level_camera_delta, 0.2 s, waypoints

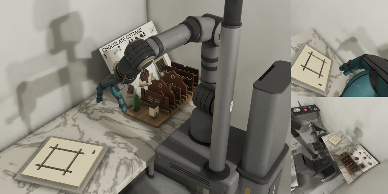R -119 592 903, 0 100 0, -80 0 61, 81, tips 13 -10 103, 18 89 104, 3 90 105. Base. Camera 946, -2 53 85, 100 3 0

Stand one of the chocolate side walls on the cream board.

R506500521500500500488t500511501i500490501m500489500 B500500500
